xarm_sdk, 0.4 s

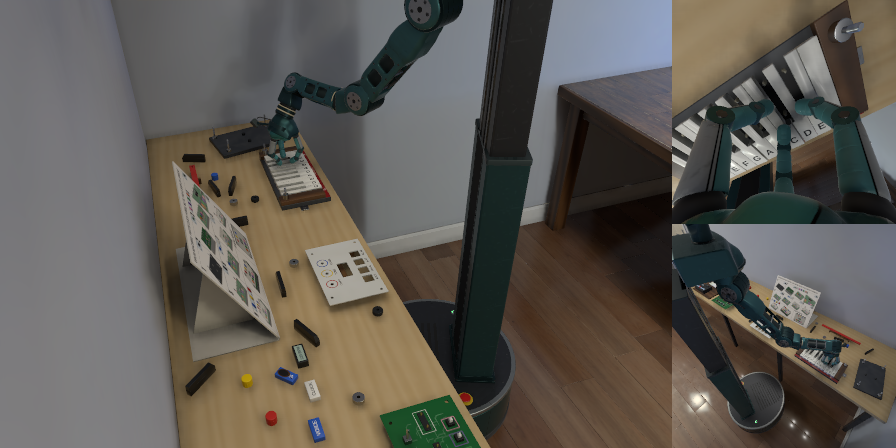R 503 -253 49, 5 -11 -99, -62 -78 6, 30, tips 0 -23 152, 21 12 152, -20 12 152. Base. Camera 185 1385 954, 8 -81 -58, -100 -8 -3
arm.set_servo_cartesian([503.0, -253.1, 49.3, 176.5, -6.0, -37.8])
arm.set_gripper_position(175)
arm.move_thumb(0.0, -23.1, 152.1)
arm.move_index(20.7, 11.9, 152.2)
arm.move_middle(-20.4, 11.8, 151.7)
base.move(0.0, 0.0, 0.0)

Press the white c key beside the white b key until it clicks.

arm.set_servo_cartesian([502.9, -252.9, 38.1, 176.6, -6.1, -37.8])
arm.set_gripper_position(143)
arm.move_thumb(0.0, -20.1, 151.2)
arm.move_index(15.7, 8.9, 150.2)
arm.move_middle(-16.3, 9.7, 150.5)
